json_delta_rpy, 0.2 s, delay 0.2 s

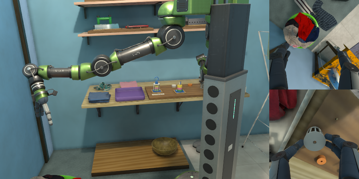R 424 -681 91, 0 0 -100, -4 100 0, 54, tips 0 -35 145, 12 36 146, -12 36 146. L 404 794 222, 0 0 -100, -100 0 0, 126, tips 0 75 145, 12 -74 147, -12 -74 147. Base. Camera -668 1106 676, 73 -62 -30, -66 -75 -4

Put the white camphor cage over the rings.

{"right": {"grip": 0.38, "thumb": {"thumb_x": 0.0, "thumb_y": -1.0, "thumb_z": 0.3}, "index": {"index_x": 0.0, "index_y": -2.9, "index_z": 0.2}, "middle": {"middle_x": 0.0, "middle_y": 1.1, "middle_z": 0.2}}}
